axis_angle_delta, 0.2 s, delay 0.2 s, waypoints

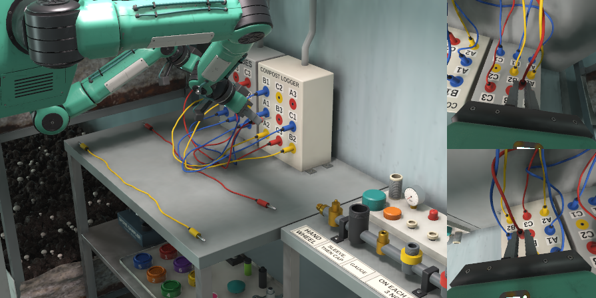R 675 -29 1016, 70 -6 -71, 8 100 0, 14. L 668 213 1064, 70 9 -71, -12 99 1, 13. Base. Camera -375 -1595 1800, 47 78 -42, 85 -53 -3

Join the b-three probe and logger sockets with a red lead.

right position: 2.7 1.2 -2.0; rotation: -0.01 -0.04 1.00 4.5; gripper: 0.0
left position: 3.0 -1.4 -0.2; rotation: -0.06 0.02 -1.00 5.6; gripper: 0.0
base: 0.0 0.0 0.0
